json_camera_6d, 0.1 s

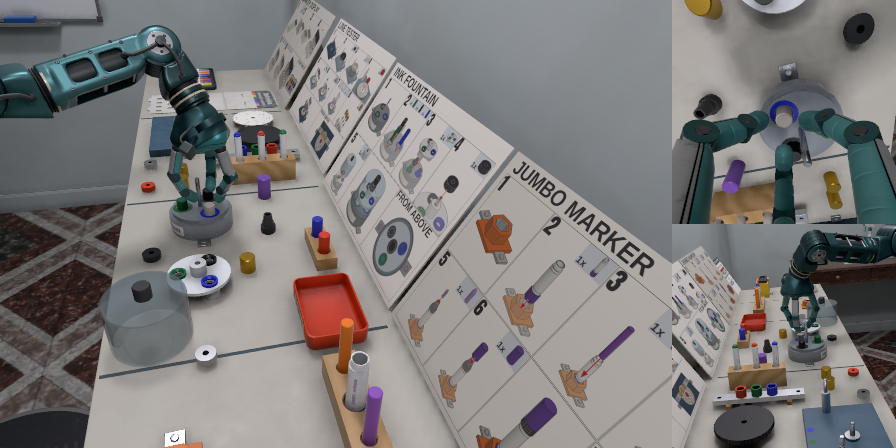R -232 -60 860, -5 84 55, -88 -29 37, 34, tips 0 -26 152, 21 12 153, -22 13 152. Camera 1361, 4 -83 -55
{"arm": {"position": [-0.232, -0.060, 0.860], "rotation": [-0.473, 0.466, -0.748, -0.880, -0.293, 0.374], "gripper": 0.034, "thumb": [0.000, -0.026, 0.152], "index": [0.021, 0.012, 0.153], "middle": [-0.022, 0.013, 0.152]}}

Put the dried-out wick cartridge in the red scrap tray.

{"arm": {"position": [-0.232, -0.043, 0.871], "rotation": [-0.474, 0.470, -0.745, -0.880, -0.291, 0.376], "gripper": 0.034, "thumb": [0.000, -0.026, 0.152], "index": [0.022, 0.012, 0.153], "middle": [-0.022, 0.013, 0.153]}}
